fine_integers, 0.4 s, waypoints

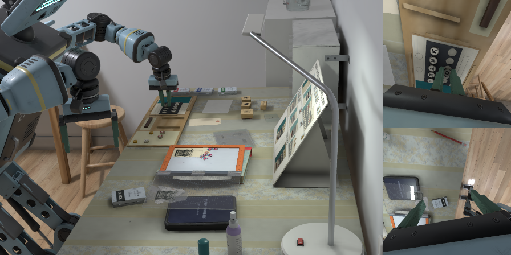R 437 -337 253, -2 -2 -100, -94 -35 2, 110. L 418 512 36, -1 16 -99, -100 -1 1, 16. Base. Camera 936 -1486 808, -19 90 -40, 98 17 -7
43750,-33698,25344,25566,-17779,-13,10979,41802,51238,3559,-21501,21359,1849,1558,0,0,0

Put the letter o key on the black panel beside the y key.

43771,-33682,25361,25567,-17777,-15,11000,41675,51239,3061,-21505,21361,1841,0,6,-1,1
